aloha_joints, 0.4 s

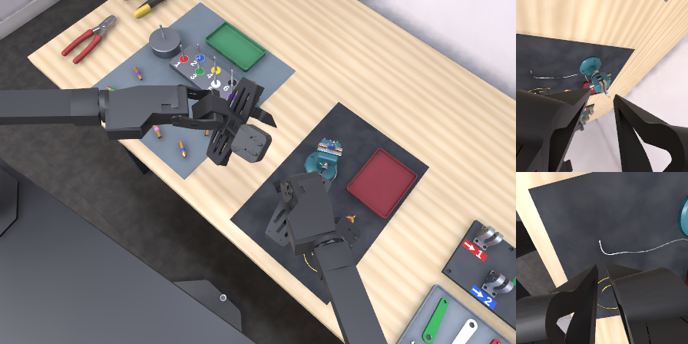R joints 46 33 75 -2 73 141, 410 -120 60, 1 -3 -100, 100 -8 1, 10. L joints 48 29 71 -4 33 -49, 497 2 174, 51 -51 -69, 81 2 59, 29. Camera 209 -135 771, 33 17 -93, 55 -84 4
[0.833, 0.512, 1.245, -0.073, 0.582, -0.851, 0.44, 0.798, 0.574, 1.313, -0.032, 1.270, 2.461, 0.15]

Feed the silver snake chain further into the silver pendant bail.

[0.833, 0.512, 1.245, -0.073, 0.582, -0.851, 0.44, 0.798, 0.580, 1.320, -0.033, 1.257, 2.463, 0.15]
